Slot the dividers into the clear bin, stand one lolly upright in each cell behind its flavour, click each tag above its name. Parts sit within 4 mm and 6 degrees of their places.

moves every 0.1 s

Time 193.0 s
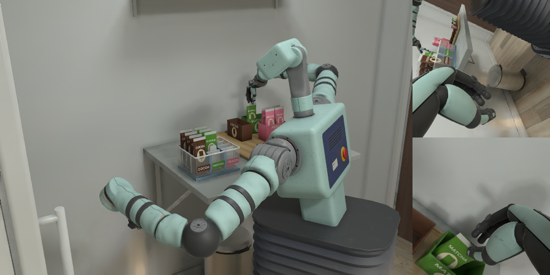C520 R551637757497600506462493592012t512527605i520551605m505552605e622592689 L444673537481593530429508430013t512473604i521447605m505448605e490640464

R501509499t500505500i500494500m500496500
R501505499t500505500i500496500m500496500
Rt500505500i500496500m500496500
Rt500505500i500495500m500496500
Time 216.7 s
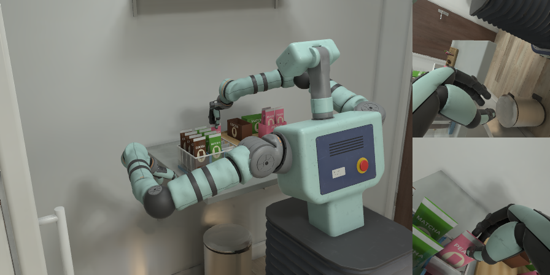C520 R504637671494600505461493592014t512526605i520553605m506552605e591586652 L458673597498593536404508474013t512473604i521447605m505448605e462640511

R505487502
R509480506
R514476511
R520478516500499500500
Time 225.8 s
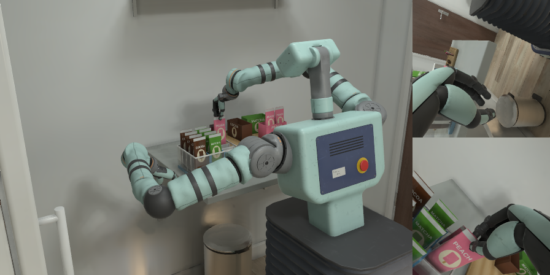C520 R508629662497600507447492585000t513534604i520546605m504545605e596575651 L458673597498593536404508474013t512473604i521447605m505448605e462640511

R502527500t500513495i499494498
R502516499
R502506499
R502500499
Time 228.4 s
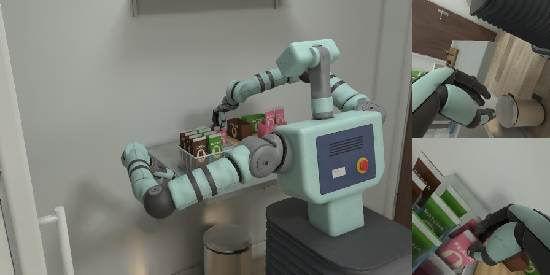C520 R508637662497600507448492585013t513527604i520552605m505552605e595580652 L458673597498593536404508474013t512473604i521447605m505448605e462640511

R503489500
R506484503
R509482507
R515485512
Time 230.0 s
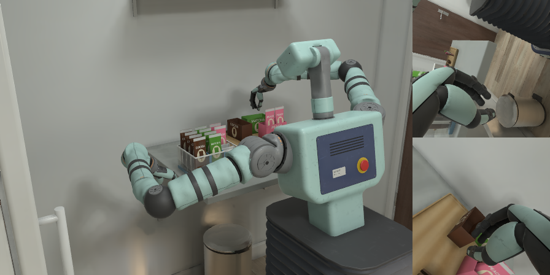C520 R551629706497600507449492585013t513527604i520552605m505552605e638584665 L458673597498593536404508474013t512473604i521447605m505448605e462640511

R537498533
R537498533
R537499533
R536499531
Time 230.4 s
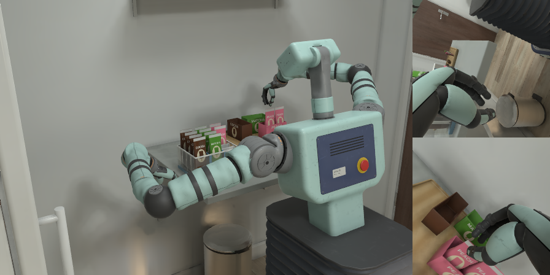C520 R568629723497600507449493585013t513527604i520552605m505552605e647588665 L458673597498593536404508474013t512473604i521447605m505448605e462640511

R534499529500501500500
R529501525
R524505521500500500500e503505500
R518507515
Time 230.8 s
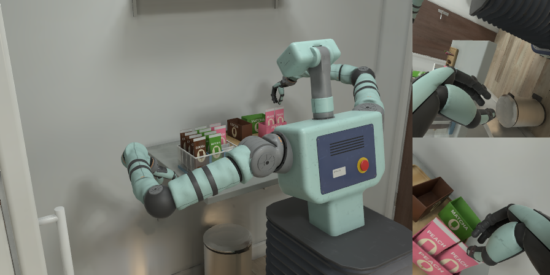C520 R580631735496600506449493586013t513527604i520552605m505552605e651591665 L458673597498593536404508474013t512473604i521447605m505448605e462640511

R513507510
R507504505
hold
hold
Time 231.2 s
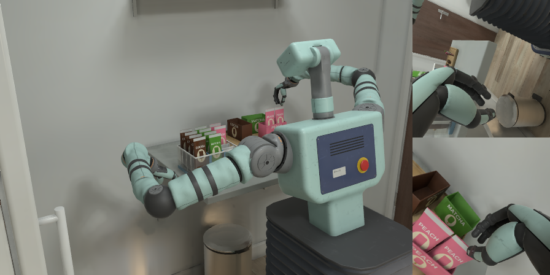C520 R582633737497600506449493586013t513527604i520552605m505552605e652593665 L458673597498593536404508474013t512473604i521447605m505448605e462640511

hold
hold
hold
R500499498
hold
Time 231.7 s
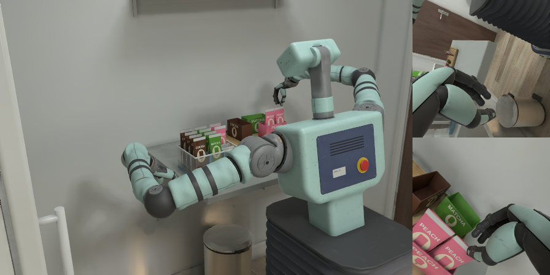C520 R582633736497600506449493586013t513527604i520552605m505552605e652593665 L458673597498593536404508474013t512473604i521447605m505448605e462640511

hold
hold
R501505500
R501511500t500502500i500498500m500498500
R501512499t500504500i500496500m500496500
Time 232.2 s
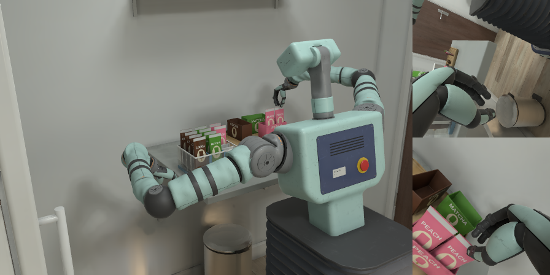C520 R581636737497600506449493586013t513527604i520552605m505552605e652594665 L458673597498593536404508474013t512473604i521447605m505448605e462640511

R501510499t500504500m500496500
R501505499t500504500i500496500m500495500
Rt500504500i500496500m500495500
Rt500504500i500496500m500495500
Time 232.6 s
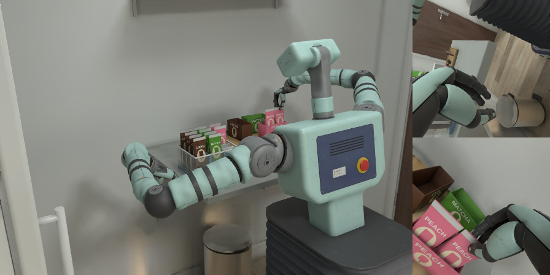C520 R582639737497600506449493586003t513531604i520547605m505547605e652595666 L458673597498593536404508474013t512473604i521447605m505448605e462640511

Rt500502500i500495500m500495500
R501499499t500502499i500499500m500499499
Rt501508497i499498499m500497498
Rt502514494i498496497m499495496
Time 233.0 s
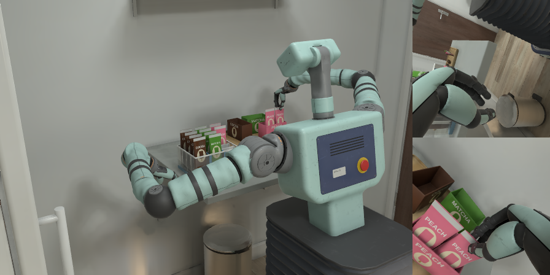C520 R582639737497600506449493586001t513532604i520545606m506545605e652595666 L458673597498593536404508474013t512473604i521447605m505448605e462640511

Rt502515494i498494497m499494496
R501495499m499493497
R501490499t501513495
R501480499
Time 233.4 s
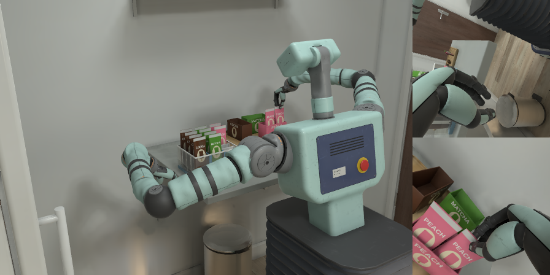C520 R582637737497600506449493586000t513533604i519546605m505545605e652594666 L458673597498593536404508474013t512473604i521447605m505448605e462640511

R501468498
R501457498
R501450499
R501447499
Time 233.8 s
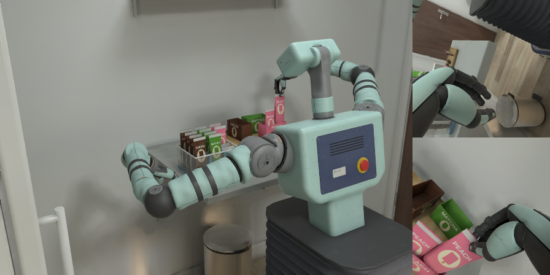C520 R582620737496600506449493586000t513533604i519545605m505544605e650589664 L458673597498593536404508474013t512473604i521447605m505448605e462640511

R501447499
R499452497e482482497
R496461493e484483496
R491472488
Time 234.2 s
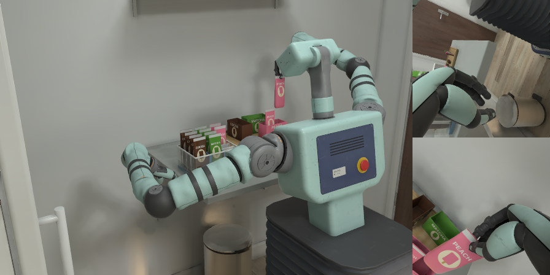C520 R580600735496600506449493586000t513533604i519545605m505544605e644581663 L458673597498593536404508474013t512473604i521447605m505448605e462640511

R486483482
R480492476500501500500
R475497470
R471498465
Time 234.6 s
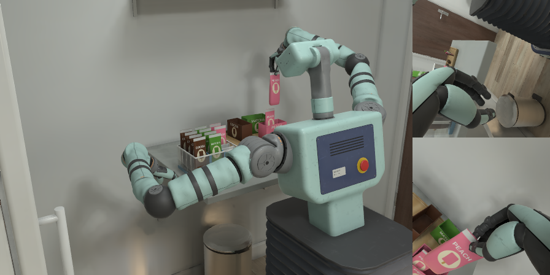C520 R572596725497600506450493586000t513533604i519545605m505544605e643577661 L458673597498593536404508474013t512473604i521447605m505448605e462640511

R468498461
R466499460
R466498460e485487495
R466498460500501500500
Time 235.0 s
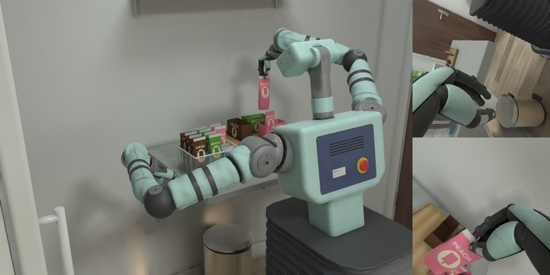C520 R557596708497600507450493586000t513533604i519545605m505544605e639572659 L458673597498593536404508474013t512473604i521447605m505448605e462640511

R467498460
R467499460
R466499460499500501500
R466499461
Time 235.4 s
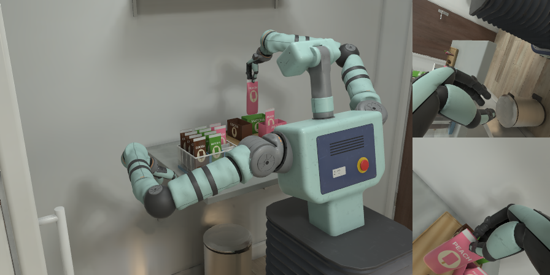C520 R542596689497600507451493587000t513533604i519545605m505544605e629567655 L458673597498593536404508474013t512473604i521447605m505448605e462640511

R467498461t500513495m500493496
R467498460500501500500
R467498460
R469500462
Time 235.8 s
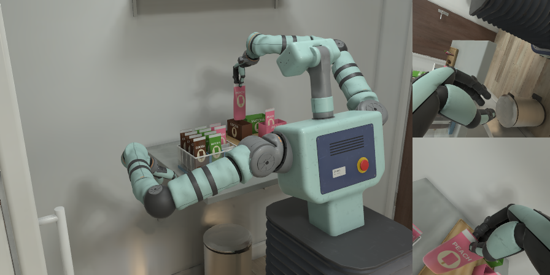C520 R527596671497600507452493587000t513533604i519545605m506544605e615562649 L458673597498593536404508474013t512473604i521447605m505448605e462640511

R471505465e469494484
R475513470
R480522475
R486527481
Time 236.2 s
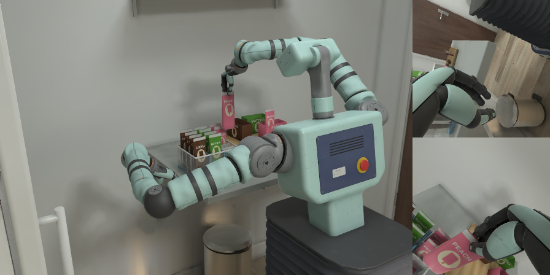C520 R515602657497600507452493587000t513533604i519545605m506544605e604560643 L458673597498593536404508474013t512473604i521447605m505448605e462640511

R492526488
R496518493
R500507497
hold
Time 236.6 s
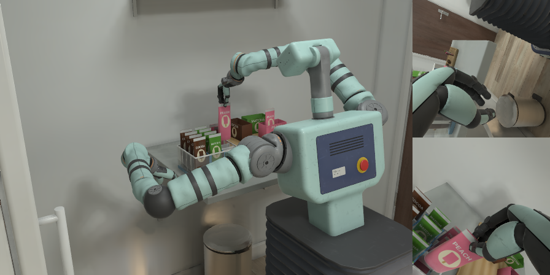C520 R513611654497600507452493587000t513533604i519545605m506544605e600562643 L458673597498593536404508474013t512473604i521447605m505448605e462640511

hold
hold
hold
R502498500
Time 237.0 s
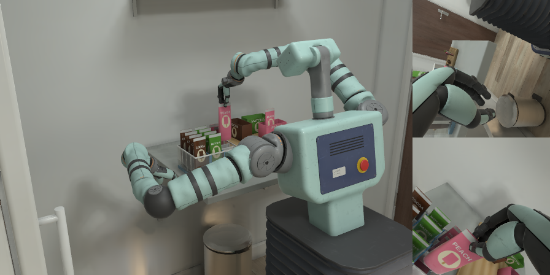C520 R513611654497600507452493587000t513533604i519545605m506544605e600563643 L458673597498593536404508474013t512473604i521447605m505448605e462640511

R502498501
hold
R502498500500501500500
R502498499
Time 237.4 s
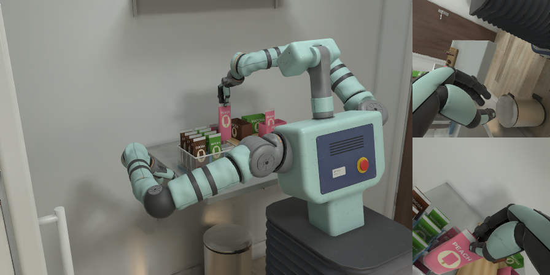C520 R513611654497600506452493588000t513533604i519545605m506544605e600563643 L458673597498593536404508474013t512473604i521447605m505448605e462640511

hold
R501499499500499500500
R501501500
R502504500501498501500
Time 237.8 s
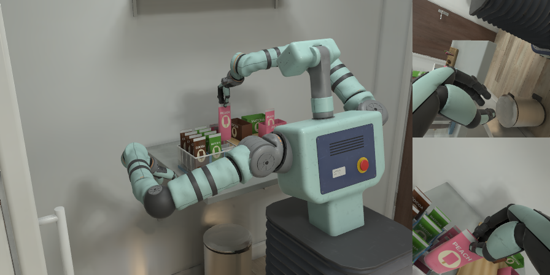C520 R513611654497600506452493587000t513533604i519545605m506544605e600563643 L458673597498593536404508474013t512473604i521447605m505448605e462640511

R502509500
R502518500501498500500
R501529500501498500500
R501535501501499500500
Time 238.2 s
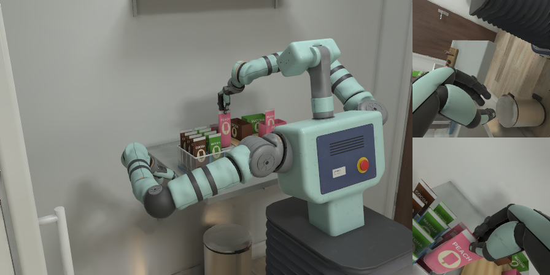C520 R513620654496600508449491586000t513533604i519545605m506544605e600566646 L458673597498593536404508474013t512473604i521447605m505448605e462640511

R501537500
R502532499
R502521499
R502510499
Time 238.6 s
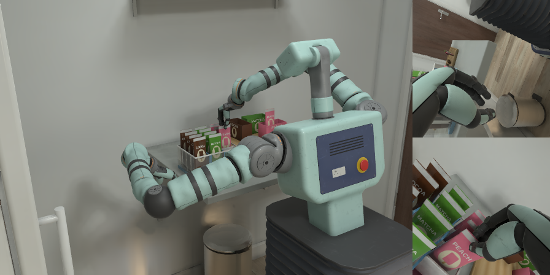C520 R512634655496600509449491585000t513533604i519545605m506544605e597572648 L458673597498593536404508474013t512473604i521447605m505448605e462640511

R502503499
hold
hold
R501499499
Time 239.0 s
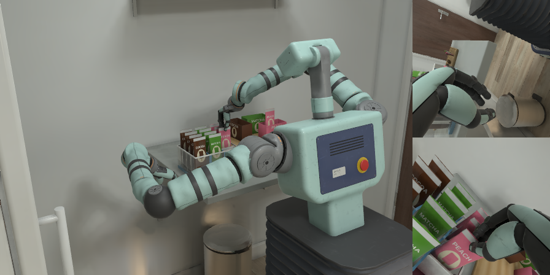C520 R513636654496600508449491585000t513533604i519545605m506544605e597572649 L458673597498593536404508474013t512473604i521447605m505448605e462640511

R501500499
R502501499500499500500
R502501499
R501501499
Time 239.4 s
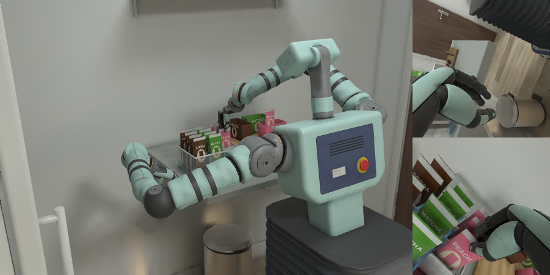C520 R513637654496600508448491585000t513533604i519545605m506544605e597573649 L458673597498593536404508474013t512473604i521447605m505448605e462640511

R501501499
hold
Rt500509497i500496499m499494497
Rt500503499i500499499m499498499
Rt500499500i500501500m500501500
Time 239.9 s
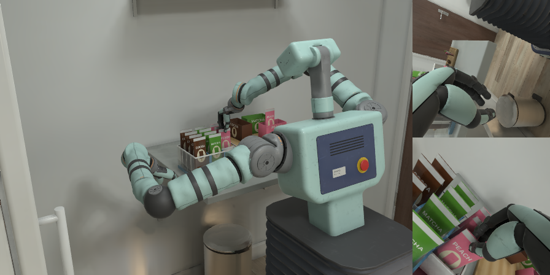C520 R512637654496600508448491585000t513532604i520546605m506545605e596573649 L458673597498593536404508474013t512473604i521447605m505448605e462640511

Rt500499500
Rt500498500i500502500m501502500
Rt500498500i500503500m500503500
Rt500496500i500505500m500505500
Ri500503500
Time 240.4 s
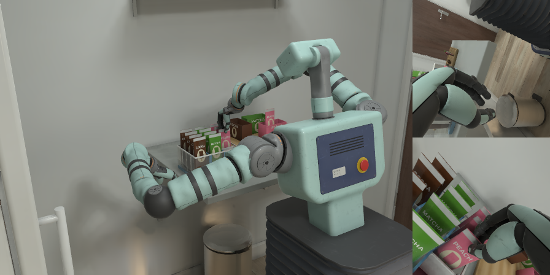C520 R512637654496600508448491585007t512529604i520549605m506548605e596573649 L458673597498593536404508474013t512473604i521447605m505448605e462640511

Ri500503500m500504500
hold
hold
Rm499501500
Rt500499500
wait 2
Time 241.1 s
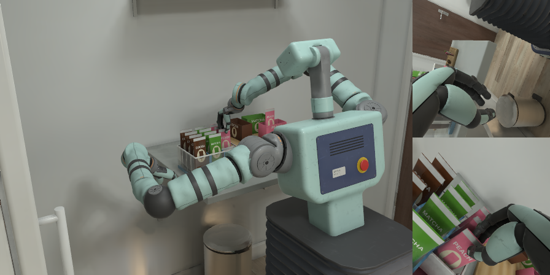C520 R512637654496600508448491585013t512527604i520552605m505552605e596573649 L458673597498593536404508474013t512473604i521447605m505448605e462640511

R502494500
R503489501
R505485503
R508483507
